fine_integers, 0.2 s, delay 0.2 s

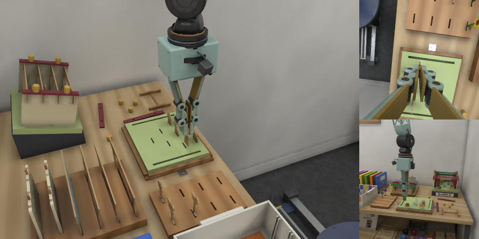R 625 -355 110, 0 2 -100, 100 0 0, 2. Base. Camera 921 273 639, -32 -74 -59, -92 40 1
62534,-35466,11020,-22133,-22114,-185,225,0,0,0

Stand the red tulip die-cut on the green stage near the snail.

62165,-37483,9116,-22220,-22237,24,0,0,12,-1
